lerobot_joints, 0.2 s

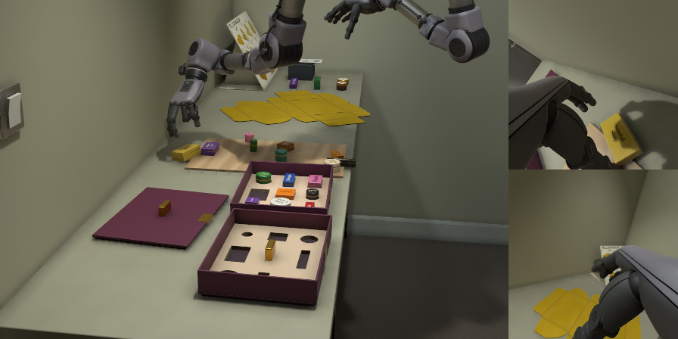R joints -18 10 137 20 -55 21, 431 -227 334, 38 42 -82, 92 -14 36, 96, tips 15 -12 123, 26 105 124, 5 106 125, -16 106 122, -40 102 103. L joints 15 -2 65 -32 -98 108, 427 351 95, -9 -8 -99, 33 -94 5, 88, tips 15 5 125, 25 -98 126, 5 -98 126, -11 -40 66, -27 -37 59. Torso joints 648. Base. Camera -1325 1352 676, 77 -55 -33, -58 -82 0
{"right_j1.pos": -18.1, "right_j2.pos": 10.3, "right_j3.pos": 136.9, "right_j4.pos": 19.9, "right_j5.pos": -55.0, "right_j6.pos": 20.8, "right_grip.pos": 100, "right_thumb_x.pos": 15.0, "right_thumb_y.pos": -12.1, "right_thumb_z.pos": 123.1, "right_index_x.pos": 25.9, "right_index_y.pos": 105.4, "right_index_z.pos": 124.4, "right_middle_x.pos": 5.0, "right_middle_y.pos": 106.3, "right_middle_z.pos": 125.3, "right_ring_x.pos": -16.1, "right_ring_y.pos": 106.2, "right_ring_z.pos": 121.7, "right_little_x.pos": -39.7, "right_little_y.pos": 102.0, "right_little_z.pos": 103.2, "left_j1.pos": 15.4, "left_j2.pos": -1.6, "left_j3.pos": 64.7, "left_j4.pos": -31.9, "left_j5.pos": -97.6, "left_j6.pos": 108.4, "left_grip.pos": 92, "left_thumb_x.pos": 14.6, "left_thumb_y.pos": 4.9, "left_thumb_z.pos": 124.5, "left_index_x.pos": 25.2, "left_index_y.pos": -98.4, "left_index_z.pos": 125.6, "left_middle_x.pos": 5.0, "left_middle_y.pos": -98.2, "left_middle_z.pos": 125.6, "left_ring_x.pos": -11.3, "left_ring_y.pos": -40.3, "left_ring_z.pos": 65.8, "left_little_x.pos": -27.0, "left_little_y.pos": -37.3, "left_little_z.pos": 59.0, "t1.pos": 648.3, "forward.pos": 0.0, "left.pos": 0.0, "turn_left.pos": 0.0}

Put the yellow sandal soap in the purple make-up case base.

{"right_j1.pos": -18.1, "right_j2.pos": 10.3, "right_j3.pos": 136.9, "right_j4.pos": 19.9, "right_j5.pos": -55.0, "right_j6.pos": 20.9, "right_grip.pos": 100, "right_thumb_x.pos": 15.0, "right_thumb_y.pos": -12.0, "right_thumb_z.pos": 123.1, "right_index_x.pos": 25.9, "right_index_y.pos": 105.4, "right_index_z.pos": 124.4, "right_middle_x.pos": 5.0, "right_middle_y.pos": 106.3, "right_middle_z.pos": 125.3, "right_ring_x.pos": -16.1, "right_ring_y.pos": 106.2, "right_ring_z.pos": 121.8, "right_little_x.pos": -39.7, "right_little_y.pos": 102.0, "right_little_z.pos": 103.2, "left_j1.pos": 15.7, "left_j2.pos": -1.5, "left_j3.pos": 62.5, "left_j4.pos": -31.7, "left_j5.pos": -96.0, "left_j6.pos": 109.3, "left_grip.pos": 92, "left_thumb_x.pos": 14.8, "left_thumb_y.pos": 4.8, "left_thumb_z.pos": 124.5, "left_index_x.pos": 25.2, "left_index_y.pos": -98.4, "left_index_z.pos": 125.7, "left_middle_x.pos": 5.0, "left_middle_y.pos": -98.4, "left_middle_z.pos": 125.6, "left_ring_x.pos": -11.5, "left_ring_y.pos": -40.2, "left_ring_z.pos": 65.2, "left_little_x.pos": -27.4, "left_little_y.pos": -37.7, "left_little_z.pos": 58.9, "t1.pos": 648.3, "forward.pos": 0.2, "left.pos": 0.0, "turn_left.pos": 0.0}
